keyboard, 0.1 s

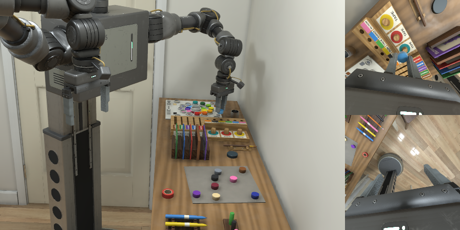R -199 427 990, 0 100 0, -59 0 -81, 110. L 253 691 1723, 0 100 0, -72 0 -70, 26. Base. Camera 833, 2 39 92, 100 -5 0

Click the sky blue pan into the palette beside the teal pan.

L> a7 w22 q2 x26
